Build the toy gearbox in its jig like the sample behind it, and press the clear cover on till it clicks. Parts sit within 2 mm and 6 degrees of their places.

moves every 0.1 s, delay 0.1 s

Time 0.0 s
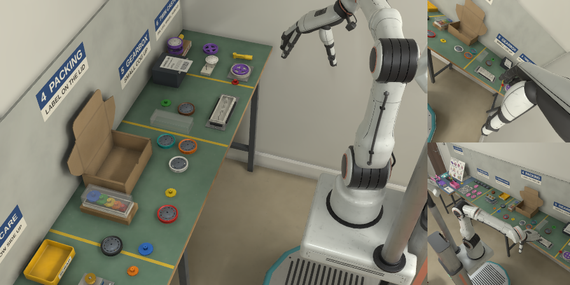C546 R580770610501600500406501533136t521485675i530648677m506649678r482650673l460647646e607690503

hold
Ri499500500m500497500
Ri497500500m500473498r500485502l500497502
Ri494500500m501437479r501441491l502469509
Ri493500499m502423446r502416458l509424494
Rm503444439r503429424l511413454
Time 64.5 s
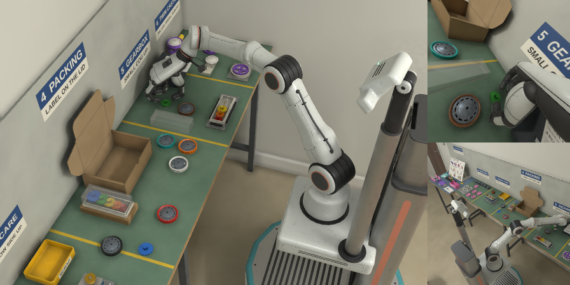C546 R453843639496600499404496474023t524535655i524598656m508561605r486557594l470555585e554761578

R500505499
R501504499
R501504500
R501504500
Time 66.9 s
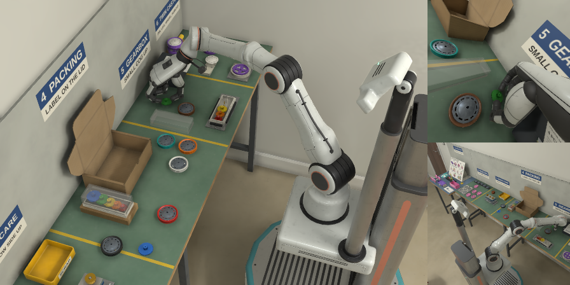C546 R454842639496600499403496475016t524539654i524592656m509562599r486557588l470557579e556759577

R538484494500513500500m500500496r500501496l500501497
R546484493500513500500m500500496r500501496l500501497
R550485492500513500500m500500496r500501496l500501497
R553487491500513499500m500500496r500501496l500501497
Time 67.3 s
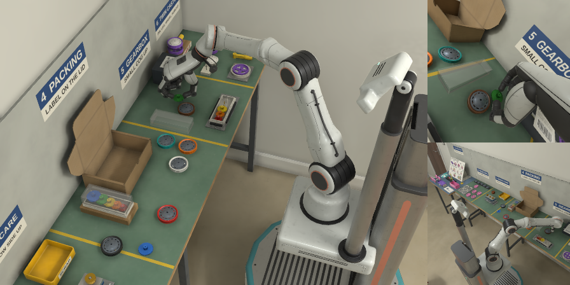C546 R471835637495600500400495494016t525539655i524591657m509562594r486558583l470558575e572746564

R554489491499513499500
R555490492499513499500m500501497r499502498l500501498
R552492492500513498500
R549494492500513498500
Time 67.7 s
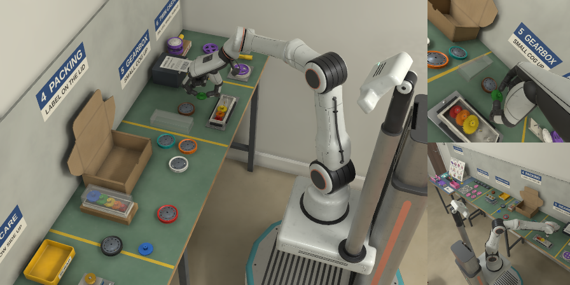C546 R494831633494600500401494515017t525539655i524591657m509563590r486560580l469559572e586738548

R541497493500513498500
R532501495499512498500
R518506497499507498500
R506509500
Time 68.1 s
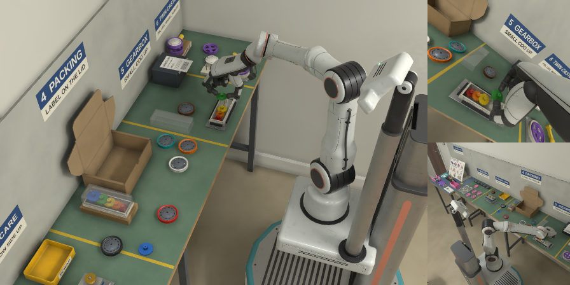C546 R511831630494600501406494533017t525539655i524591657m509563589r486560580l469560572e593737537

hold
hold
R500500500
hold
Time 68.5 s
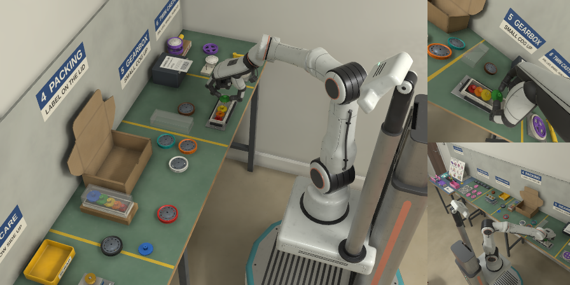C546 R511833631496600501406496533017t525539655i524591657m509563589r486560580l469560572e593737538

hold
R500501500
R499503500
R499503500
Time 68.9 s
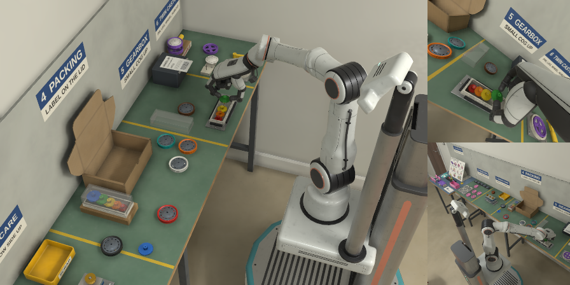C546 R511834631496600501406496533017t525539655i524591657m509563589r486560580l469560572e593737538

R500503499
R500503499
R500503500
R500503500
